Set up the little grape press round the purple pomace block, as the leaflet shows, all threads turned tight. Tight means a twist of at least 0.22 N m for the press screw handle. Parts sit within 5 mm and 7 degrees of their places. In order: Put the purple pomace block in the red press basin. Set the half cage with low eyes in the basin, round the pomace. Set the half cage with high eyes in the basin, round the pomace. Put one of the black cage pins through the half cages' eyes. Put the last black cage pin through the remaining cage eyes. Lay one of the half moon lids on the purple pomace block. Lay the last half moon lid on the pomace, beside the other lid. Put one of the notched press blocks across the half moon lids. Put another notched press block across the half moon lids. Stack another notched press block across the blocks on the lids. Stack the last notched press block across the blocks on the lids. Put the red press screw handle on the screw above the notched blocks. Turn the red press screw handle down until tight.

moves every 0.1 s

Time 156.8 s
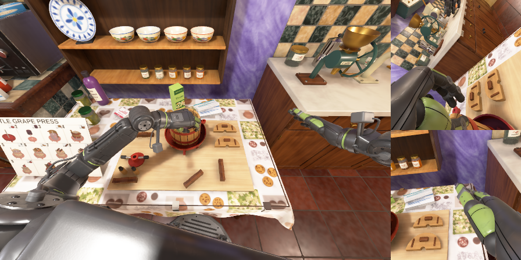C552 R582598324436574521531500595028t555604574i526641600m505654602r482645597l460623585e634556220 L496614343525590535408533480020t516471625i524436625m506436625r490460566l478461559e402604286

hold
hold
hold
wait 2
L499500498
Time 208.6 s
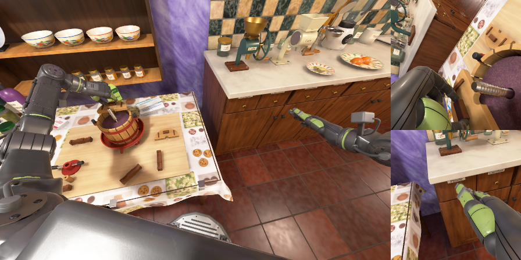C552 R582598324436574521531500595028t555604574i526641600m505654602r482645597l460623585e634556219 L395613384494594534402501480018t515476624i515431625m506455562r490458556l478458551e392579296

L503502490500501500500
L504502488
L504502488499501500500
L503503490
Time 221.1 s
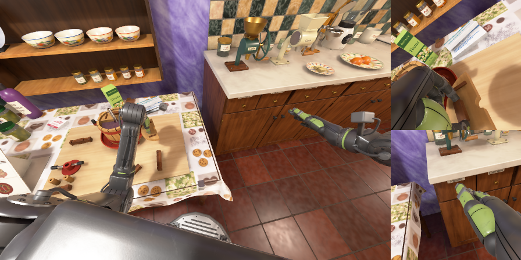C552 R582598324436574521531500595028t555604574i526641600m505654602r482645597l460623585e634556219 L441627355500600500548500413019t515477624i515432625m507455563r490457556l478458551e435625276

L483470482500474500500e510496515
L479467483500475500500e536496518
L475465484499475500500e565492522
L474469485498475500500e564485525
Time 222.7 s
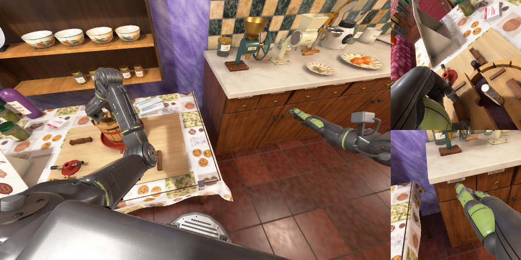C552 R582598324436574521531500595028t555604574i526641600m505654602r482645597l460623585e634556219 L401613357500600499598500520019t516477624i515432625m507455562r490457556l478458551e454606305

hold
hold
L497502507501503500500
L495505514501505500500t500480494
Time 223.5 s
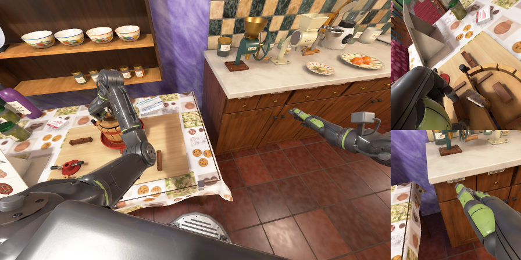C552 R582598324436574521531500595028t555604574i526641600m505654602r482645597l460623585e634556219 L399617362500600500599500516018t515477624i514432626m507455562r490457556l478458551e453606305

L500508498
L500508498
L500509498
L500510499
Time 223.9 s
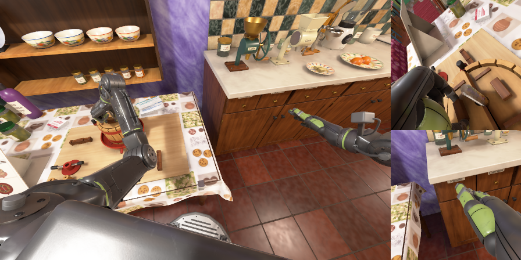C552 R582598324436574521531500595028t555604574i526641600m505654602r482645597l460623585e634556219 L399621362500600501599500516018t515476624i514431626m507455562r490457556l478458551e454607304

L499510499t501482495i504521493
L499508500
hold
hold
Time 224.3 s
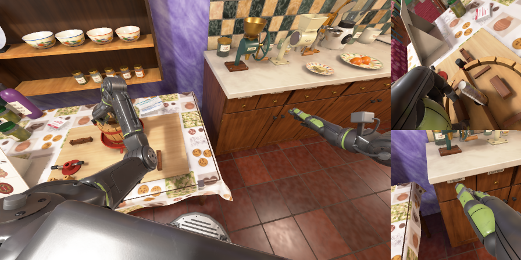C551 R582598325436574521531500595028t555604574i526641600m505654602r482645597l460623585e633556220 L399623362499600501599501516019t515477624i515432625m507455562r490457556l478458551e453608304

L499505501500501498500
Li503519495
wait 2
L499502499500500499500
L498499497500499499500
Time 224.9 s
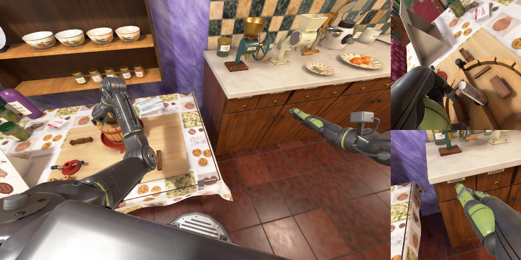C552 R582598325436574521531500595028t555604574i526641600m505654602r482645597l460623585e633556220 L399622362499600501599501516019t515477624i515432625m507455562r490457556l478458551e453608304

L498498497
L498499498498500499500
L499500500494500498500
L498502502490500497500
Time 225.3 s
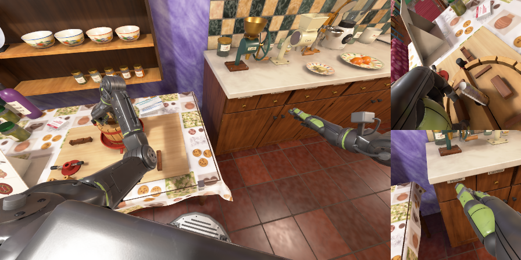C552 R582598324436574521531500595028t555604574i526641600m505654602r482645597l460623585e634556219 L399622361500600497599500517019t515477624i515432625m507455562r490457556l478458551e453607304

L498503504489500497500
L498505504489500497500
L498506503491500498500
L499507502495500498500
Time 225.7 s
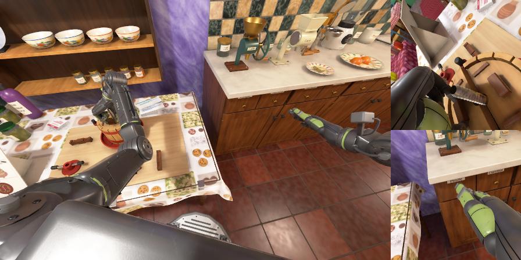C552 R582598325436574521531500595028t555604574i526641600m505654602r482645597l460623585e633556220 L398622362502598482598501517019t514478624i515433625m507455562r490457556l478458551e449602310

L499507501498500498500
L499507501499501498500
hold
hold
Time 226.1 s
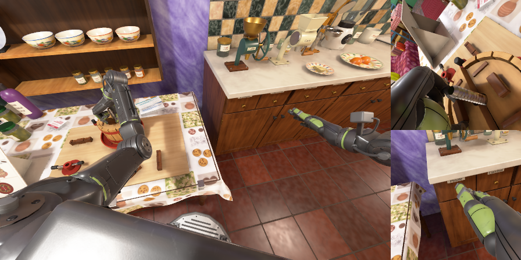C551 R582598325436574521531500595028t555604574i526641600m505654602r482645597l460623585e633556220 L398622363503598480599501517019t514478624i515433625m507455562r490457556l478458551e449601311

hold
L499502499500499499500t504480495
L499498497500497499500
hold
L499498498
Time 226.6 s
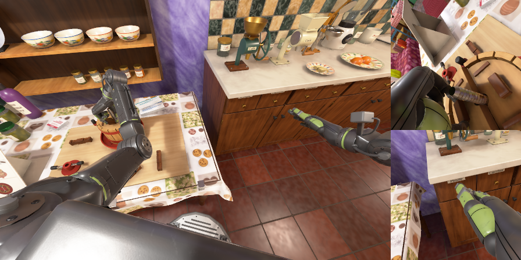C552 R582598324436574521531500595028t555604574i526641600m505654602r482645597l460623585e634556219 L399622361504598480598500520019t515478624i516433625m507455562r490457556l478458551e450601310

hold
hold
hold
L499499499
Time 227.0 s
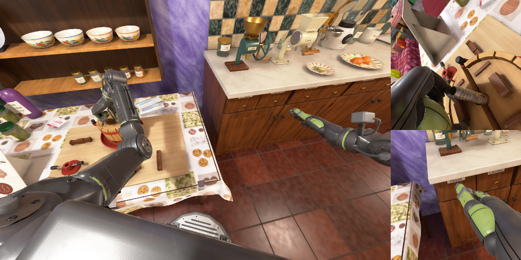C552 R582598324436574521531500595028t555604574i526641600m505654602r482645597l460623585e634556219 L399622361504598480598500520019t516478624i516432625m507455562r490457556l478458551e450601310

hold
hold
L499501499
L499503499500501500500
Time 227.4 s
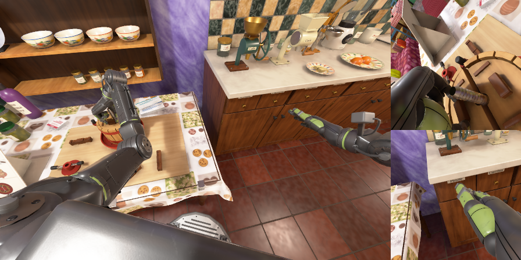C552 R582598324436574521531500595028t555604574i526641600m505654602r482645597l460623585e634556219 L399622361504598480598500520019t516478624i516433625m507455562r490457556l478458551e450601310

L499503500
L499502500
L499502500
L499502501
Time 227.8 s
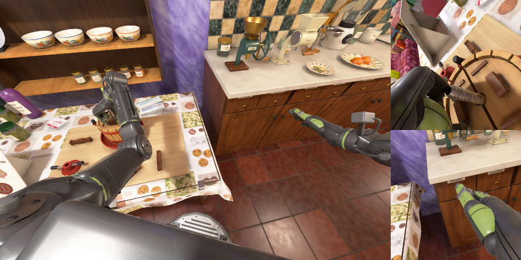C552 R582598324436574521531500595028t555604574i526641600m505654602r482645597l460623585e634556219 L399624362504598480598500519019t516478624i516432625m507455562r490457556l478458551e450601309

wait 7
L500500499
hold
hold
L499501499
hold
Lt501484497i501514496
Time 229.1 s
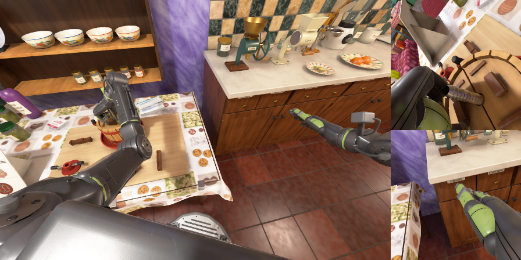C552 R582598324436574521531500595028t555604574i526641600m505654602r482645597l460623585e634556219 L399624362503598480598500519019t516478624i515432625m507455562r490457556l478458551e450601310

Lt500495499i500505499
Lt500501500i500499500
Lt500503500i501497500
Lt500505500i501495500
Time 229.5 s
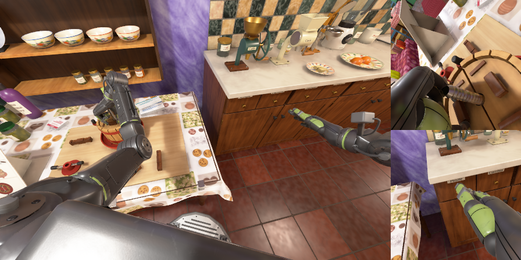C552 R582598324436574521531500595028t555604574i526641600m505654602r482645597l460623585e634556219 L399624362503598480598500519022t515480624i515430625m507455562r490457556l478458551e450601310

Lt500506500i501491500m500501505r500502504l501501504
Lt500503500i500491500m500501506r500501503l500501503
Li500491500m500500506r500502507l501502505
Lm500500506r500501504l500501503
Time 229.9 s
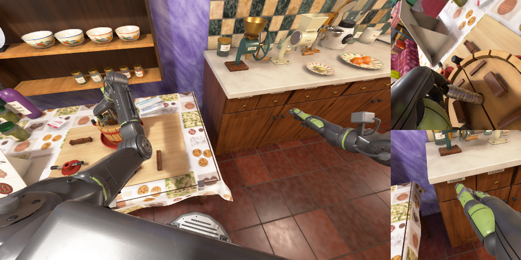C552 R582598324436574521531500595028t555604574i526641600m505654602r482645597l460623585e634556219 L399624362503598480598500519030t515484624i515422625m507456569r490459561l478460555e450601309

Lm500500505r500500504
Lm500501504r500500502l500500502
L499500499t500499501i500498501r500500502
L499498499i499499501r500500502l501500502
L499491499r500500502
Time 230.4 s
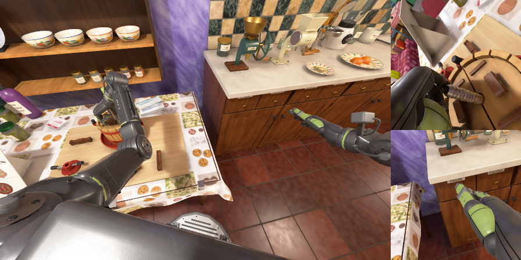C552 R582598324436574521531500595028t555604574i526641600m505654602r482645597l460623585e634556219 L399624362503598480598500519030t515483625i515420626m507457574r490459565l478461558e450601309

L499482499t500494499i500506499r500501501l501500501
L502475497502501501500t501487498i502515498m500500497r500501498l500500499
L507474493505503502500t500501500i501501500m500500501r500501500l500500501
L514481487510505503500i499497500r500500501
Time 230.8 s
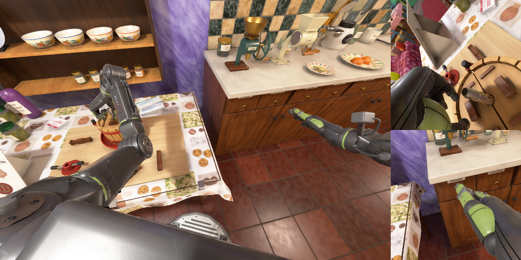C552 R582598324436574521531500595028t555604574i526641600m505654602r482645597l460623585e634556219 L400615361502599484599501517017t516475624i516429625m507457572r490460564l479461558e451601310

L520490482513507505500
L523500479514509505500
L523505478515509505500e512534459
L522509476515509505500e499536452
